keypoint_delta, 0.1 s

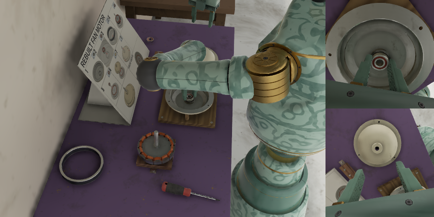R 160 886 1298, -1 100 0, 89 1 -46, 60. L 104 1035 1031, 0 100 0, 93 0 38, 30. Base. Camera 1090, 0 73 68, 100 0 0

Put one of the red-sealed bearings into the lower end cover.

R500500500 L500502499490500497509500504
